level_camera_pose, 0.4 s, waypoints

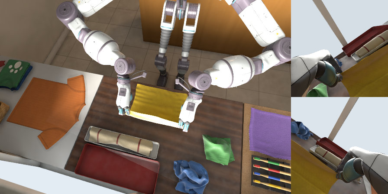R -161 922 379, -4 98 -20, -22 -20 -96, 0, tips 20 51 154, 30 63 155, 6 59 154. L 134 923 298, -6 98 -20, 29 21 93, 0, tips 21 -54 151, 29 -69 155, 6 -66 152. Base. Camera 1812, -6 89 45, 100 7 0
R460730345496598480478480404000t500500500i500500500m500500500 L534731325494598480529521593000t500500500i500500500m500500500 B500500500

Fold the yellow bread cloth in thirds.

R461734352493595471479470407000t505531487i499478490m501492495 L535734331492595470527531591000t504478490i499519492m500504498
